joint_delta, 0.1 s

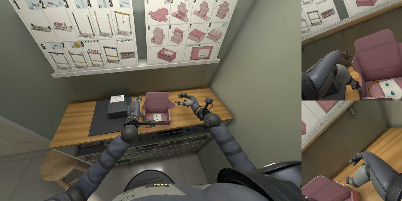R joints -13 32 3 120 34 -30 82, 522 -252 947, 58 77 -28, 78 -62 -8, 46, tips 15 17 124, 24 77 125, 6 78 125, -10 40 66, -21 39 59. L joints 10 12 -47 119 -32 -59 65, 506 -13 923, 56 -31 -77, -83 -11 -55, 96, tips 15 13 122, 23 -106 124, 6 -107 125, -10 -40 66, -21 -39 60. Torso joints 713. Base. Head -9 49. Camera 127 -12 1422, 65 -10 -75, -15 -99 0

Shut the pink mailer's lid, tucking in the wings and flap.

R486474484491481524482501t500500500i500500500m500500500r500500501l500500500 L495502498493489509507500t498509496i501501500m500500500r500500500l500500500 B500500500 E501500
